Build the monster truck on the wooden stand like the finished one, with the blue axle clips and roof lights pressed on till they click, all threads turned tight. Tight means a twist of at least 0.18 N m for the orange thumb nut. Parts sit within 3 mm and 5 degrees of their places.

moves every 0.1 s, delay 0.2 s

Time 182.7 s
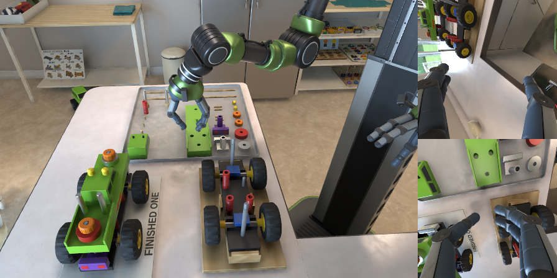C539 R485623426506600498600494495026t500478645i512521647m488521646e567588474 L607618389434572477568569524126t500575645i512426647m488426647e712577425

R464505555500512501500
R465505555500512500500
R465505555500512500500
R465505555501513501500
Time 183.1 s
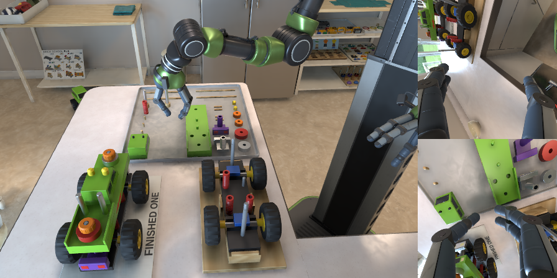C539 R472625445506600498598494480026t500478645i512521647m488521646e563588478 L607618389435572477568569524126t500575645i512426647m488426647e712577425

R464505555501513501500
R465505555501513501500
R465505554500512501500
R465505554500512501500
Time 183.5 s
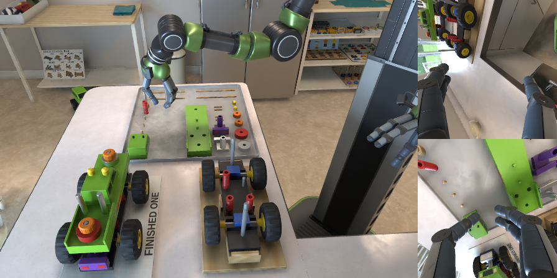C539 R459628464506600497593494465026t500478645i512521647m488521646e556586482 L607618389435572477568569524126t500575645i512426647m488426647e712577425

R465505555500513501500
R465507554501513500500
R468517549501511501500
R473528541501509501500
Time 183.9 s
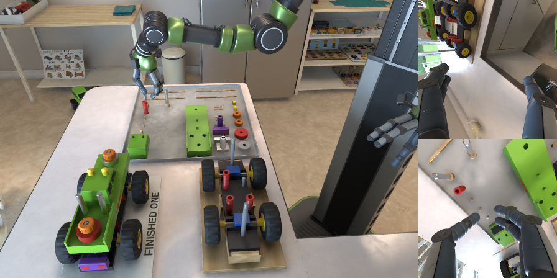C539 R446630483505600496587494451026t500478645i512521647m488521646e546581487 L607618389435572477568569524126t500575645i512426647m488426647e712577425

R483534528500506501500
R492532515500504501500
R498522505
hold
